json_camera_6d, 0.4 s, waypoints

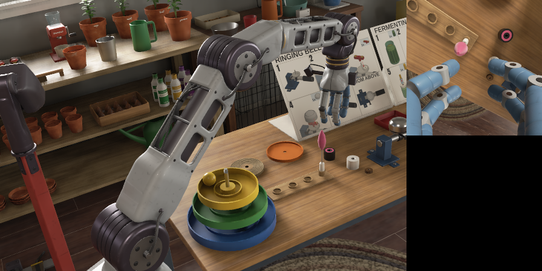R 368 -56 1355, 8 87 49, 51 -45 73, 33, tips 19 -25 147, 18 25 146, -18 25 146, -18 -25 146. Base. Camera 835, -12 -87 -48
{"arm": {"position": [0.368, -0.056, 1.355], "rotation": [-0.855, -0.194, 0.481, 0.513, -0.454, 0.729], "gripper": 0.033, "thumb": [0.019, -0.025, 0.147], "index": [0.018, 0.025, 0.146], "middle": [-0.018, 0.025, 0.146], "ring": [-0.018, -0.025, 0.146]}, "base": [0.000, 0.000, 0.000]}

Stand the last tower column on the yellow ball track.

{"arm": {"position": [0.439, 0.006, 1.417], "rotation": [-0.857, -0.180, 0.484, 0.508, -0.459, 0.729], "gripper": 0.033, "thumb": [0.019, -0.024, 0.147], "index": [0.018, 0.025, 0.146], "middle": [-0.018, 0.025, 0.146], "ring": [-0.018, -0.025, 0.146]}, "base": [0.000, 0.000, 0.000]}
